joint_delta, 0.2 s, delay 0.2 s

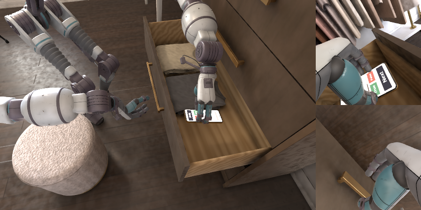R joints 33 40 -36 115 55 -51 146, 533 -36 515, 36 92 -17, -11 -14 -98, 56, tips 21 20 153, 30 96 155, 6 96 154. L joints 83 37 -69 90 68 -35 -11, 784 12 588, 9 -22 -97, -57 79 -23, 53, tips 19 -21 153, 30 -92 154, 6 -96 155. Torso joints 295. Camera 869 -420 1231, -32 47 -82, 83 56 -1

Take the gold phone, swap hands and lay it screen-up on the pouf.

R571547494480612420427501t500500500i500500500m500500500 L478587536620665533360485t505465491i499521495m500512497 T502
